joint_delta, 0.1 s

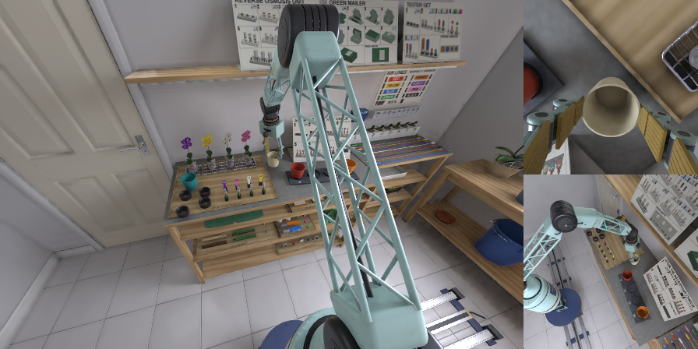R joints 4 50 82 -11 42 55, 970 -115 109, 11 -14 -98, 79 62 0, 85. Torso joints 155. Camera 62 190 744, 74 -18 -65, -24 -97 0

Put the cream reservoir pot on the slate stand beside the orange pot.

R500499497501507499494
